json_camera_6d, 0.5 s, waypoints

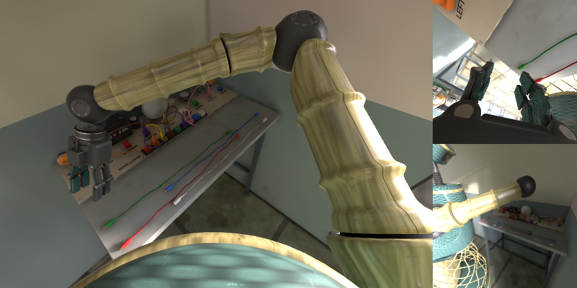R -344 119 491, -24 91 35, 95 29 -11, 54. Base. Camera 561, 0 -68 -73
{"arm": {"position": [-0.344, 0.119, 0.491], "rotation": [0.198, -0.307, 0.931, 0.951, 0.292, -0.105], "gripper": 0.054}, "base": [0.000, 0.000, 0.000]}

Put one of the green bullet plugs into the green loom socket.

{"arm": {"position": [-0.325, 0.159, 0.487], "rotation": [0.369, 0.086, 0.926, 0.814, 0.451, -0.366], "gripper": 0.054}, "base": [0.000, 0.000, 0.000]}
